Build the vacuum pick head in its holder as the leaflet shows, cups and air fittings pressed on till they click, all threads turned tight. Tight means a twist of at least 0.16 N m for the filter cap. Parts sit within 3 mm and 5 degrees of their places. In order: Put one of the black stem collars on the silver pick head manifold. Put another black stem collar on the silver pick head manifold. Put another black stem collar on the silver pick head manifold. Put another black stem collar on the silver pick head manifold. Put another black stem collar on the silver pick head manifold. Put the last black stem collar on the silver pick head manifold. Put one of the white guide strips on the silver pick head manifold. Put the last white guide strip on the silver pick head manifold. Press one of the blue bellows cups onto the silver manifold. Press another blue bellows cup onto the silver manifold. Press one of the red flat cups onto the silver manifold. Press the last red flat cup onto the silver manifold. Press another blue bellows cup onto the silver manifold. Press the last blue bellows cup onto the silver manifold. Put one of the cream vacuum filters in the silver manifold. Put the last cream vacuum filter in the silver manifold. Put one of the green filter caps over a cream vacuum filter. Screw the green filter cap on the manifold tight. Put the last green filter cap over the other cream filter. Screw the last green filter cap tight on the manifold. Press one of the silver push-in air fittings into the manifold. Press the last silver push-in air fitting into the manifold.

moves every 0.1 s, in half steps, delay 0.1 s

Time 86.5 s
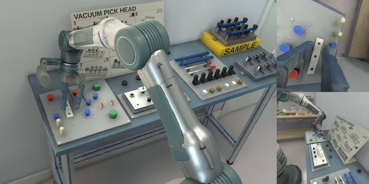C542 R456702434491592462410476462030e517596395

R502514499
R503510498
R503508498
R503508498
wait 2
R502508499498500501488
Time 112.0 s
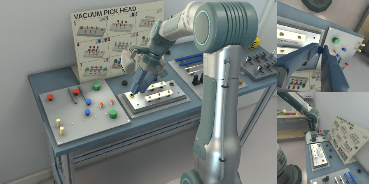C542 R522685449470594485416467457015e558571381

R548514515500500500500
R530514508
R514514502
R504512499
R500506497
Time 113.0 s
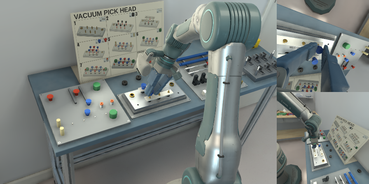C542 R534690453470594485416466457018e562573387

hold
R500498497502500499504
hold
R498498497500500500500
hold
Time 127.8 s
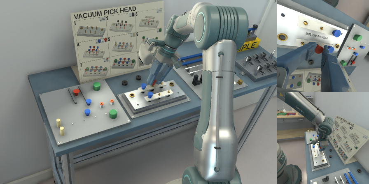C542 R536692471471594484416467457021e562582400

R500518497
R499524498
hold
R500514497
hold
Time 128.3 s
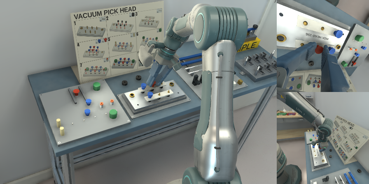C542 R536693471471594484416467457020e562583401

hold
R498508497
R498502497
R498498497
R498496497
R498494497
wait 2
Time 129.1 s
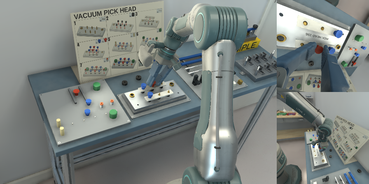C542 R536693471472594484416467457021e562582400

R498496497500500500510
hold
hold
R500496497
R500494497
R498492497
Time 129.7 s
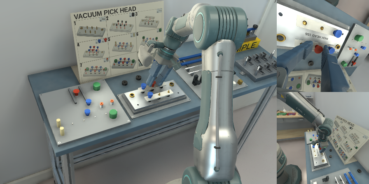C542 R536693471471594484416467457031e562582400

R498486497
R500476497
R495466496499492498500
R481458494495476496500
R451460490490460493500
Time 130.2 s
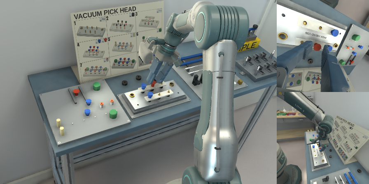C542 R536688470472594483417467455031e562581398

R422470484485446489500
R403482478484436484500
R398492477486434483500
R398496477487434482500
R402500479489436481500
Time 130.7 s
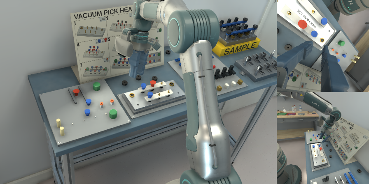C542 R515682467497593463444468423031e546590405

R400506480492436479500
R401510482495434479500
R401512482498434480500
R402514483499436478500
R409518486501436477500
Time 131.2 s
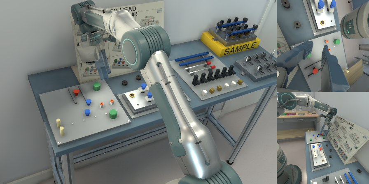C542 R488683463538587468493469405031e518607407

R423522488504436478500
R441522490506442481500
R459520494505452487500
R478520496504468492500
R493518497
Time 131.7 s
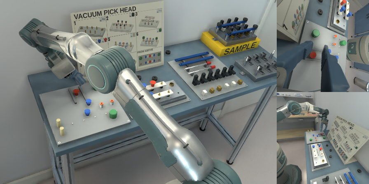C542 R468689460563578499538468413031e498620399

R500512497
R502506499
hold
R503500498
hold
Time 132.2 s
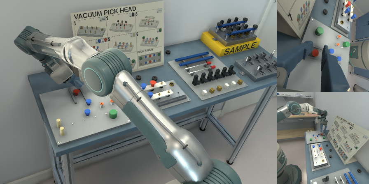C542 R467693460564577504543469415031e497621397

hold
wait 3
R507496500
hold
hold
hold
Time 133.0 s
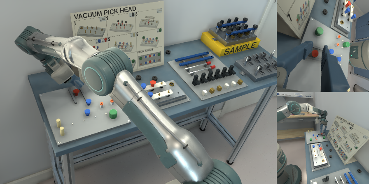C542 R467693460564577504543469415031e497620397

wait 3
R503506500
R503516500503498500500
R503524498
R504522495
R504520495
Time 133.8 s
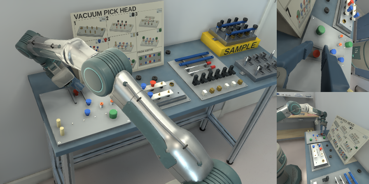C542 R468697460564577505544470415031e497620397

R503514498
R502508499
R502504499
hold
hold
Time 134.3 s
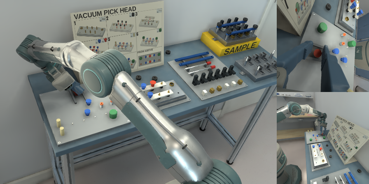C542 R468700459564577505544470415031e496622397

R504498499
hold
R504496499500500500483
hold
R502498499
R502498499
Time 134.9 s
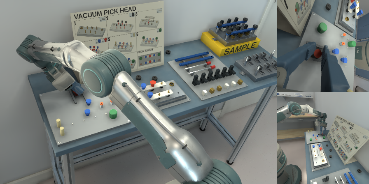C542 R468700459564577505544470415021e496622398

R503496498
R503484498
R506470498500502500500
R519458499500508500500
R538452498498516501500
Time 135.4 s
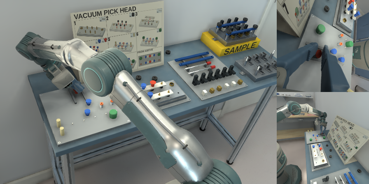C542 R469695459564577504541470414017e498619397

R565452495498524501500
R587458495500532500500
R599466494499534498500
R599474494497534500500
R600478493497534500500
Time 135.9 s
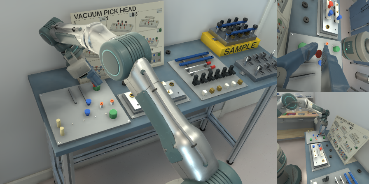C542 R488686458563577487519469407017e508608400

R601482495499534498500
R601486495500534500500
R599488494500534500500
R600490493499534498500
R599494494497534500500
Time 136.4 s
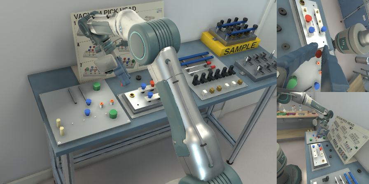C542 R518682457554577466485468406017e528595403

R600498496498534501500
R597500495500534500500
R589504494499534498500
R574508494499532498500
R557512497500526500500
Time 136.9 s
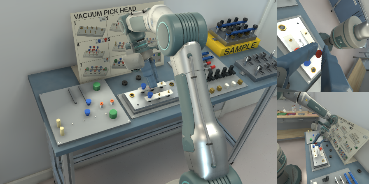C542 R541683456541576450459467415017e542592406

R539512497500520500500
R521514495500510500500
R508514497
R500508497
R500502497
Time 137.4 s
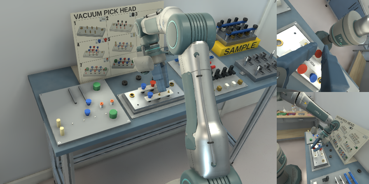C542 R549688455535576446449467421019e548593410

R500500497
hold
hold
hold
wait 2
R495496496
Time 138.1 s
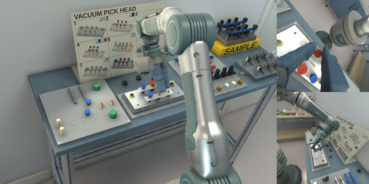C542 R549688455535576446449467421021e548593410

hold
hold
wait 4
R500500497500500500490
R500504497
R500506497500502497500
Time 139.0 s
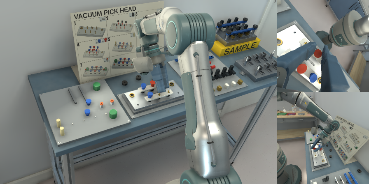C542 R548688455535576446449467421021e548593410

R500506497
R500508497500500500500
R499514498
R499518498
R499522498
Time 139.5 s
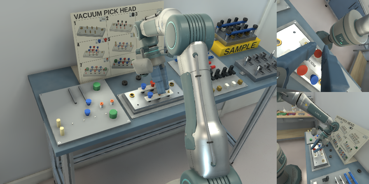C542 R548690455535576445448467421021e548595411

R499520498
hold
hold
R500508497
R500502497
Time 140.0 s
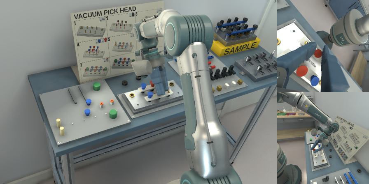C542 R548691455535576445448467421020e547595411

R500498497
R500496497
hold
hold
R500494497500500500510
hold
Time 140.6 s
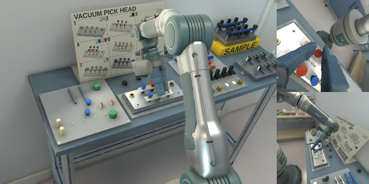C542 R548691455535576445448467421020e548595411

hold
R499496498
hold
hold
hold
R499494496
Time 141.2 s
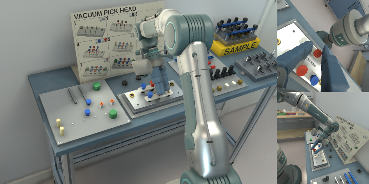C542 R548691455535576445448467421030e548595411

R499486496
R500474497
R492466499502502503500
R475458493505504507500
R448462485510506510500
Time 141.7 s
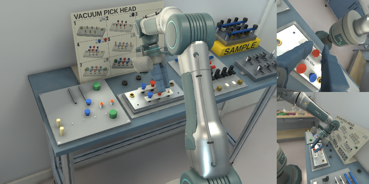C542 R547686455534577445448467421030e548592409

R418474474512510514500
R400486466512512516500
R394496465513512518500
R394504465514512520500
R396508463514514520500
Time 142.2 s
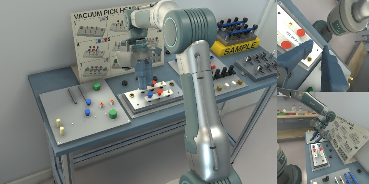C542 R526681449519585452446468422030e544585399

R396510463514514520500
R396512463514512520500
R396518463514512520500
R397522465514514520500
R404524468514514520500
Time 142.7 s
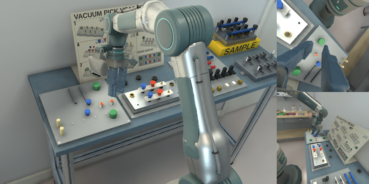C542 R494685438498593463442469425030e537580389

R419526472515512521500
R438526478515510518500
R457524484512510514500
R473522490507506510500
R488518494
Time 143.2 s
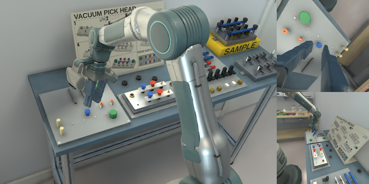C542 R476693432482595476439470427030e534578384

R497512495
R500506497
R502502499
R502500499
hold
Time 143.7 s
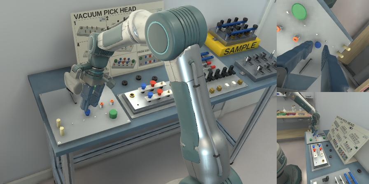C542 R475696432480595476439469427030e534579384

hold
hold
hold
R503498500
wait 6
R502504496501502502500
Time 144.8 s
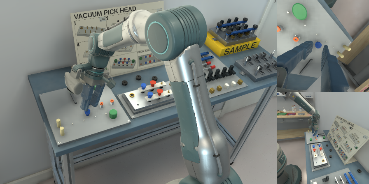C542 R475696432480595476439469427030e534579385

R504512495
R503520493
R501524494
R499520496
R499514498
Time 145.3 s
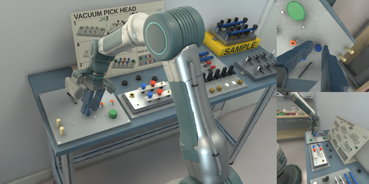C542 R475701431480595477439469427030e533580386

R500508497
R502504499
hold
hold
R502498499
hold
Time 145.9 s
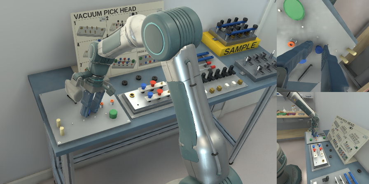C542 R475703431480595477439469427030e532581387

R502498499500500500482
hold
hold
hold
R502496499
R500486497
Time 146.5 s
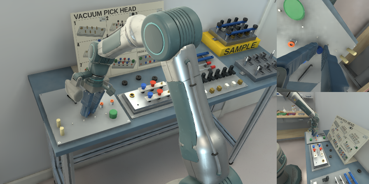C542 R475703431480595477439469427016e532581387

R503472500
R515458507500504500500
R532450517500506500500
R556452531500508500500
R577458546498512501500
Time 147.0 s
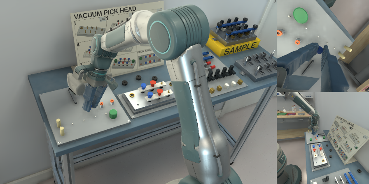C542 R479694434479595478436469429015e538576384

R586466552498514501500
R589474553500512500500
R587480551500512500500
R589484553500512500500
R590486554499512498500
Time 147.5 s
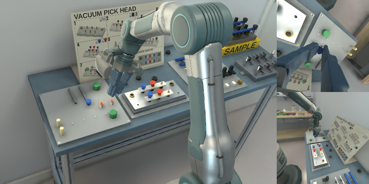C542 R500687447475595479429468437015e548575386

R590490554499512498500
R589494553500512500500
R589494553500512500500
R589496553502512499500
R586502552502512499500
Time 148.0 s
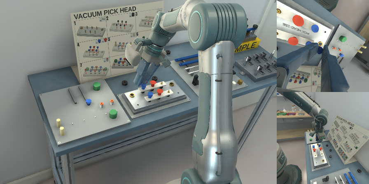C542 R525684462472594481423466446015e558577392

R577506546500512500500
R565508540500512500500
R550512529502510499500
R534514520502508499500
R517514510
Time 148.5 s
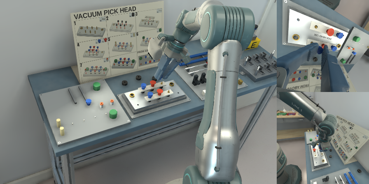C542 R545687474469594484418466455015e567582400

R507512503
R500508497
R500504497
hold
hold
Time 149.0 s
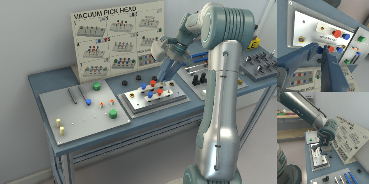C542 R547690476469594485417466456016e568584402

hold
hold
R498498497500502500504
hold
hold
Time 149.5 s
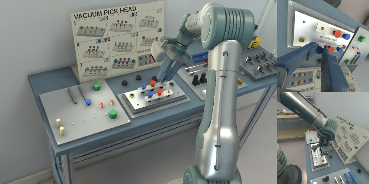C542 R547690476469594485416466457018e568583402

hold
R500496497500500500504
hold
hold
hold
hold
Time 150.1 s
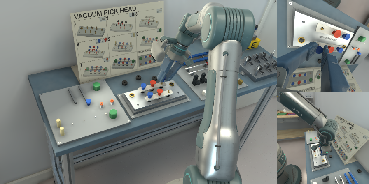C542 R547690476469594485416466457019e568583402

hold
hold
hold
R498498497
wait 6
R498500497502498499490
R498504497
R498504497
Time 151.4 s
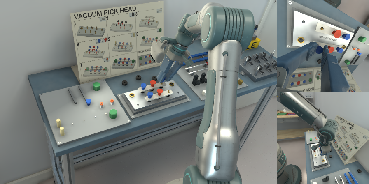C542 R547691476470594485417467456019e567583402

R500506497
R500508497
R498514497
R498518497
R498522497
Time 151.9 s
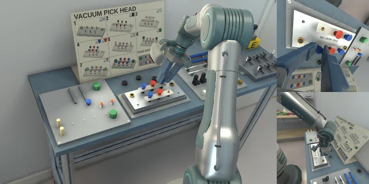C542 R547693476470594486416467456018e567584402

R498520497
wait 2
R498508497
R498502497
R498498497
R498494497
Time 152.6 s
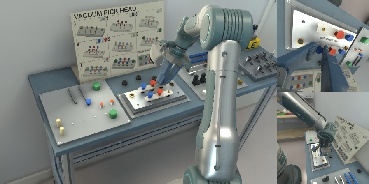C542 R547694476470594485416467456018e567584403

hold
hold
R498494497500500500510
hold
hold
hold
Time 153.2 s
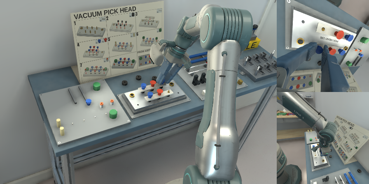C542 R547693476470594485416467456029e567584403

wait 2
R498496497
R498492497
R498484497
R500476497
R494466495
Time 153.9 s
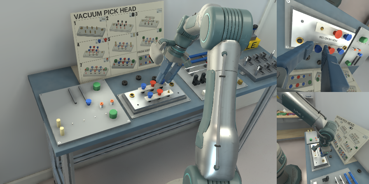C542 R546691476470594485417467456029e567583402

R480458489
R456460480
R429470469
R414484465502500499500
R412492462
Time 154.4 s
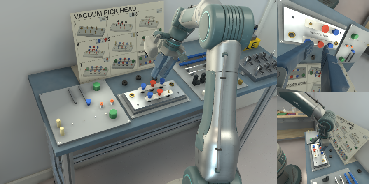C542 R537683472470594485416467456029e563579396

R412496462500502500500
R412498462
R412502462500500500500
R413504461
R413506463
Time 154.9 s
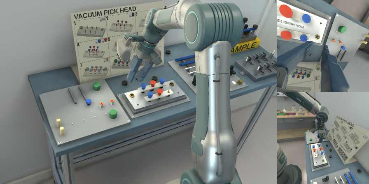C542 R511683461472595486416469457029e552576389

R413510463
R415514462500500500500
R415514462
R419516464
R426520469
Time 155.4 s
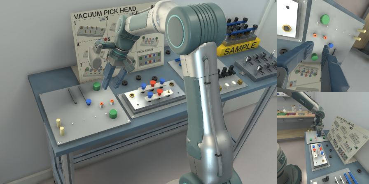C542 R487687452473595486415469456029e541578387

R442524473
R457522481500500500500
R476520487
R488516494
R497510495
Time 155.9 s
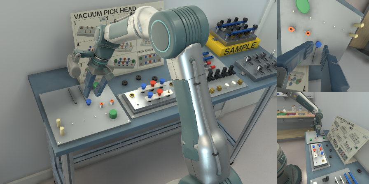C542 R474693447473595486415470457029e536580388

R500506497
hold
hold
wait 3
R503498500
hold
